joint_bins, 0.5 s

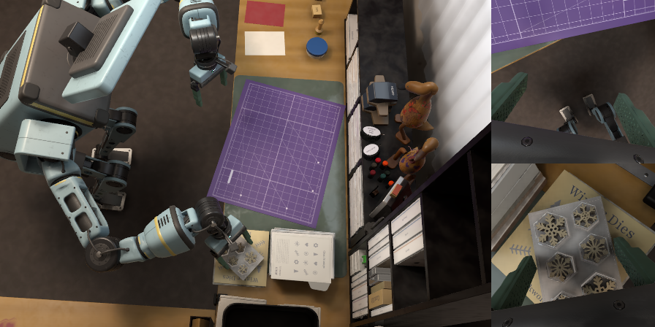R joints 113 60 -64 91 54 -90 66, 648 -477 48, 40 -33 -86, -64 -77 0, 94. L joints 142 19 -78 91 101 -91 38, 535 2 173, 10 -24 -97, -61 -78 13, 104. Torso joints 209. Camera 649 -777 1550, 0 37 -93, 100 6 3

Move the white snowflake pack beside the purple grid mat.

130 139 125 151 152 153 77 207 115 132 132 119 122 139 79 241 127
